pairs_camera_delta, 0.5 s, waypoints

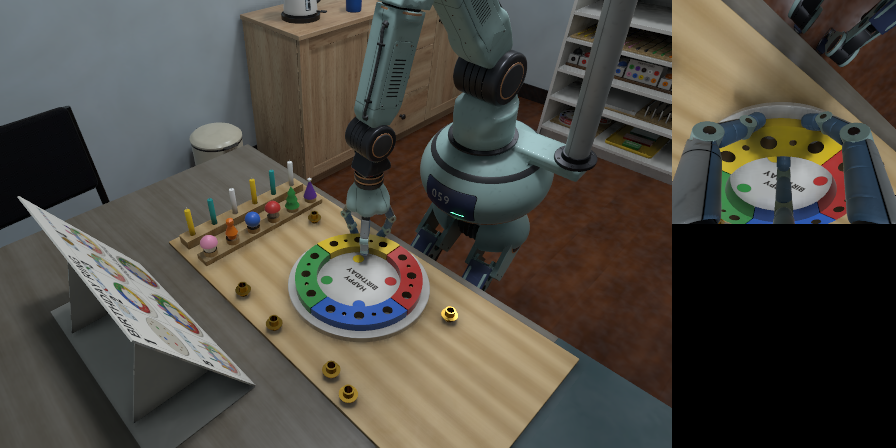R 69 31 1079, 1 78 63, 78 39 -50, 50, tips 0 -32 146, 26 16 146, -32 18 146. Base. Camera 744, 0 -78 -63

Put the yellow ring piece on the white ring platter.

position x=+0 y=+2 z=+1 rotation rx=+0.0 ry=-0.3 rz=+0.4 grip=+3 thumb thumb_x=+0 thumb_y=-2 thumb_z=+0 index index_x=+2 index_y=+1 index_z=+0 middle middle_x=-2 middle_y=+1 middle_z=+0 | base forward=+0 left=+0 turn_left=+0.0
